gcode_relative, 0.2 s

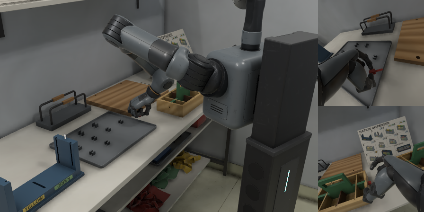R 538 -310 144, 12 76 -63, 99 -15 0, 39, tips 17 9 116, 27 84 117, 6 44 75, -13 40 66. L 482 171 47, 20 -13 -97, -40 -92 4, 3, tips 16 -31 108, 25 -57 109, 6 -44 66, -13 -42 59. Base. Camera -656 914 708, 73 -55 -41, -60 -80 1

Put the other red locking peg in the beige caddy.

T1 G91 G1 X0.0 Y0.0 Z0.0 A0.0 B0.0 C0.0 S38.3
T2 G91 G1 X-0.6 Y-23.5 Z0.3 A0.1 B0.1 C-8.2 S0.0
T2 M100 (middle) 0.0 -1.1 -1.7
T2 M100 (ring) -0.1 -0.2 -0.9
